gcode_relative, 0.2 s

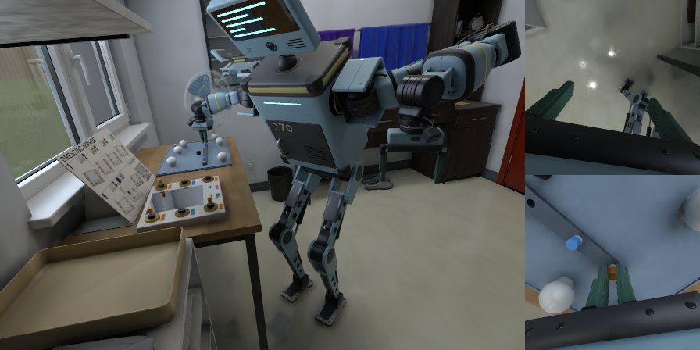R 16 -778 44, -2 -2 -100, 34 -94 1, 12. L 237 460 172, -1 1 -100, 41 -91 -1, 110. Base. Camera 927 646 474, -64 -66 -39, -69 72 -9

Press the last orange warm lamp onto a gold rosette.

T1 G91 G1 X1.7 Y0.7 Z16.5 A0.0 B0.0 C0.0 S0.4
